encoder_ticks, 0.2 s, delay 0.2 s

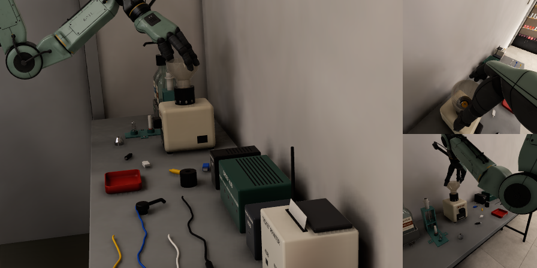R joints 17 8 119 -30 -93 71, 561 -237 262, 40 -1 -92, -1 -100 0, 115, tips 19 -13 147, 30 125 149, 8 126 150, -14 48 80. Torso joints 735. Camera -233 -1767 528, 47 84 -27, 86 -50 -6
2238,2135,3400,1711,989,2861,115,19,-13,147,30,125,149,8,126,150,-14,48,80,735

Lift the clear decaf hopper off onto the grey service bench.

2236,2132,3390,1711,1002,2870,115,19,-13,148,30,123,150,8,125,150,-14,48,80,735
